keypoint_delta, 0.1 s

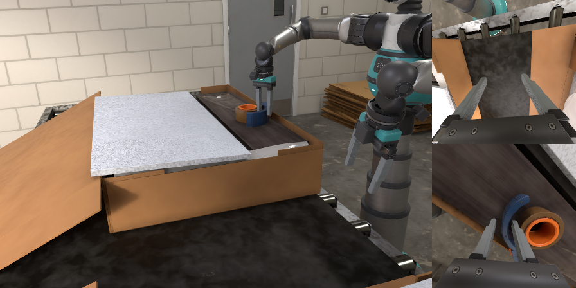R 171 406 1394, 1 100 0, -77 0 64, 35. L 303 364 735, -8 95 29, 27 30 -92, 80. Camera 647, -1 36 93, 100 4 0

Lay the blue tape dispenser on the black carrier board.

R500517500499500501499500501 L500500500
